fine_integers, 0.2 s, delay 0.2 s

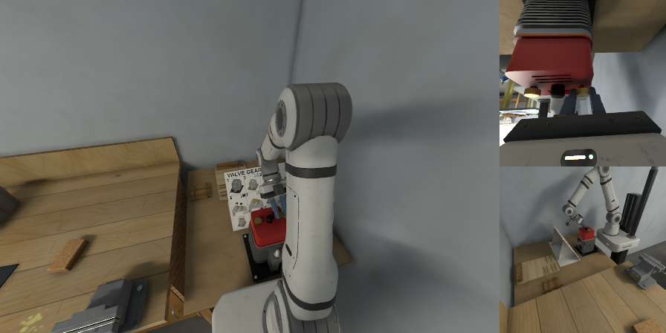R 341 -61 247, -69 -10 -72, 14 -99 0, 24. Base. Camera 6 133 785, 75 -16 -64, -21 -98 0
34067,-6091,24684,28576,2080,-11576,2433,0,0,0

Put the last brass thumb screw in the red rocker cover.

33937,-6262,24366,28573,2084,-11580,3435,9,-1,0
